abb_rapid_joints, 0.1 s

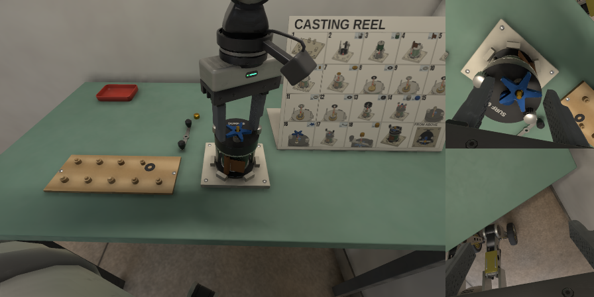R joints 130 64 -103 95 -71 112 -148, 400 -357 1075, 0 0 -100, 0 -100 0, 110. L joints 134 30 -118 112 125 -75 116, 371 103 989, 0 0 -100, -75 66 0, 58. Torso joints 328. Base. Head 22 45. Camera 115 30 1203, 65 26 -71, 37 -93 0
T_ROB_R: MoveAbsJ [129.7,64.4,-102.7,94.7,-70.7,111.6,-147.8], vmax, fine, tool0;
T_ROB_R: g_MoveTo 110.0;
T_ROB_L: MoveAbsJ [134.0,30.1,-118.3,111.6,124.5,-75.4,116.1], vmax, fine, tool0;
T_ROB_L: g_MoveTo 58.4;
Set_torso [328.0];
Set_base [0.0,0.0,0.0];
Set_head [21.7,45.3];

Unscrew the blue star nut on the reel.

T_ROB_L: MoveAbsJ [130.3,31.7,-113.9,111.6,121.7,-78.5,89.1], vmax, fine, tool0;
Set_base [-0.2,0.0,0.0];
